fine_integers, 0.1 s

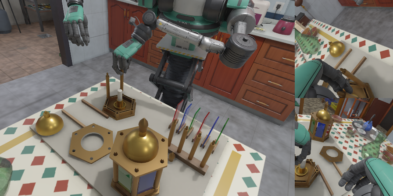R 453 -312 246, -2 27 -96, 89 44 10, 30, tips 15 24 124, 21 69 126, 4 69 125, -12 70 122, -28 72 109. L 455 -138 162, 0 -1 -100, -85 52 -1, 6, tips 15 -35 124, 24 -56 125, 6 -56 125, -10 -43 56, -22 -42 51. Base. Camera 1015 194 515, -75 -28 -60, -41 91 10
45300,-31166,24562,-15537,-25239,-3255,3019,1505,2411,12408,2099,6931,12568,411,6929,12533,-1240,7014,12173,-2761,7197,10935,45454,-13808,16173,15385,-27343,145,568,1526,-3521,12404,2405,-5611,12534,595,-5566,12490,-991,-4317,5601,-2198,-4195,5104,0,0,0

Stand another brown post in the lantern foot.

45299,-31170,24545,-15538,-25235,-3255,2974,1510,2474,12429,2097,6940,12571,409,6921,12536,-1244,7054,12178,-2758,7193,10937,45294,-13732,15936,15383,-27338,146,0,1633,-4426,12119,2287,-5115,12353,582,-5173,12302,-1001,-4342,5592,-2164,-4193,5098,11,1,0
